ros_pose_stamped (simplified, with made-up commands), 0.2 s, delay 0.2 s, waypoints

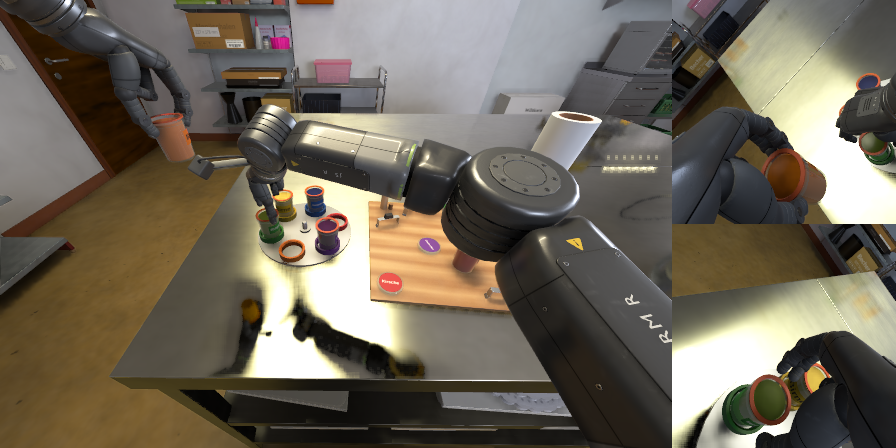R 604 158 94, 3 -2 -100, 87 49 2, 61, tips 15 9 124, 24 84 125, 7 85 125, -10 40 63, -22 39 56. L 562 272 295, -1 0 -100, -97 25 1, 42, tips 15 -19 124, 24 -75 125, 7 -77 125, -10 -43 56, -22 -42 51. Base. Head 0 30. Camera 173 3 416, 76 0 -65, 0 -100 0
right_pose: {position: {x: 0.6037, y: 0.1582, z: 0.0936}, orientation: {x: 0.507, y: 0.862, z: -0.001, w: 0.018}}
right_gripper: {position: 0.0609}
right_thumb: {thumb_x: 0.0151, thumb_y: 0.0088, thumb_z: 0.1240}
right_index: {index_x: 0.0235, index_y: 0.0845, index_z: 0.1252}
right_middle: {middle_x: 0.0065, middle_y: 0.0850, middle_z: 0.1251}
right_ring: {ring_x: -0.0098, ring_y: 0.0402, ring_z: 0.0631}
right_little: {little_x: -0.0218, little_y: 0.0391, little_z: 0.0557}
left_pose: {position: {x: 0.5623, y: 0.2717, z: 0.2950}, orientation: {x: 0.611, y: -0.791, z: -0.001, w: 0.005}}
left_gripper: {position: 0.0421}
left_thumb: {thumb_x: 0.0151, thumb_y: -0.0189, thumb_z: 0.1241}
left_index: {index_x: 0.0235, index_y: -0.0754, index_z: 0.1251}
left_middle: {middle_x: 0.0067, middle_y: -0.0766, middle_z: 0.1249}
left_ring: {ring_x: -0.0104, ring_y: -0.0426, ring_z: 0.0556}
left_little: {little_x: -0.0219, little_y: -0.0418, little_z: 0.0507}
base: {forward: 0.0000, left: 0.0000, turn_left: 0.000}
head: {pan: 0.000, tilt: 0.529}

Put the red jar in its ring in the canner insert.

right_pose: {position: {x: 0.5771, y: 0.0345, z: 0.1117}, orientation: {x: 0.609, y: 0.793, z: -0.002, w: 0.011}}
right_gripper: {position: 0.0617}
right_thumb: {thumb_x: 0.0151, thumb_y: 0.0086, thumb_z: 0.1240}
right_index: {index_x: 0.0244, index_y: 0.0850, index_z: 0.1252}
right_middle: {middle_x: 0.0065, middle_y: 0.0849, middle_z: 0.1251}
right_ring: {ring_x: -0.0098, ring_y: 0.0402, ring_z: 0.0651}
right_little: {little_x: -0.0215, little_y: 0.0390, little_z: 0.0596}
left_pose: {position: {x: 0.5621, y: 0.2712, z: 0.2958}, orientation: {x: 0.611, y: -0.791, z: -0.001, w: 0.005}}
left_gripper: {position: 0.0279}
left_thumb: {thumb_x: 0.0163, thumb_y: -0.0398, thumb_z: 0.1199}
left_index: {index_x: 0.0224, index_y: -0.0649, index_z: 0.1232}
left_middle: {middle_x: 0.0064, middle_y: -0.0657, middle_z: 0.1220}
left_ring: {ring_x: -0.0097, ring_y: -0.0421, ring_z: 0.0559}
left_little: {little_x: -0.0214, little_y: -0.0418, little_z: 0.0506}
base: {forward: -0.0001, left: -0.0004, turn_left: 0.000}
head: {pan: 0.001, tilt: 0.528}
